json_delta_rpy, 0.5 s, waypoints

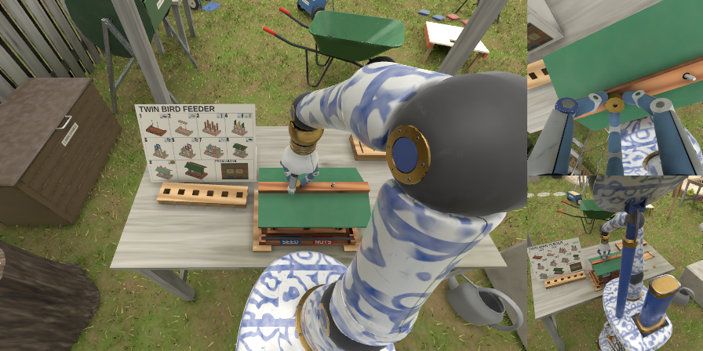R 394 61 1036, 1 0 -100, -78 -63 -1, 26, tips 0 -21 147, 18 11 147, -19 10 147. Base. Head 0 54. Camera 13 151 1593, 59 0 -81, 0 -100 0

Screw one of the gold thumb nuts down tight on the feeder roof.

{"arm": {"position": {"x": -0.2, "y": 0.3, "z": 0.4}, "rotation": {"roll": -0.4, "pitch": 0.4, "yaw": 60.7}, "grip": 0.26, "thumb": {"thumb_x": 0.0, "thumb_y": -5.0, "thumb_z": -1.0}, "index": {"index_x": 5.0, "index_y": 2.0, "index_z": 0.0}, "middle": {"middle_x": -4.0, "middle_y": 3.0, "middle_z": 0.0}}, "base": {"forward": 0.1, "left": 0.2, "turn_left": 0.0}, "head": {"pan": 0.1, "tilt": 0.0}}
